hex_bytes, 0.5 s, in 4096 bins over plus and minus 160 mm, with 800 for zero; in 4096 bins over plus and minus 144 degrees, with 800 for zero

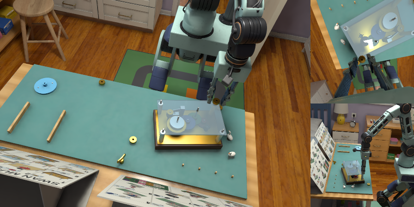R 274 641 537, 0 100 0, -99 0 16, 36. Base. Camera 772, 7 79 61, 100 -9 0

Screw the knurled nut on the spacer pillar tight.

8068008007FF802475BD1800800800
